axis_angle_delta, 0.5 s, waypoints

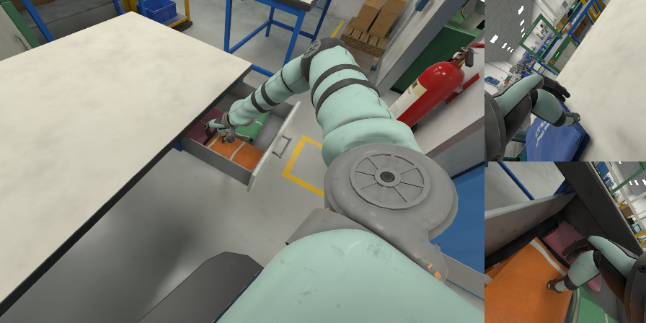R 542 -384 688, 1 -3 -100, 95 32 0, 55, tips 13 5 105, 18 73 106, 3 73 106. L 483 332 1002, 17 0 -99, -99 0 -17, 35, tips 13 -15 105, 17 -63 106, 3 -63 106. Base. Head -43 49. Camera 141 -53 1307, 34 -45 -83, -67 -73 12

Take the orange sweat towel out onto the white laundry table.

right position: 0.0 0.1 -1.8; rotation: -0.52 0.86 0.00 8.8; gripper: 5.5; thumb: 0.0 0.0 0.0; index: 0.0 -0.1 0.0; middle: 0.0 0.1 0.0
left position: 0.0 0.0 0.0; gripper: 3.5; index: 0.0 0.0 0.0; middle: 0.0 0.0 0.0
base: 0.0 0.0 0.0
head: 0.1 0.0
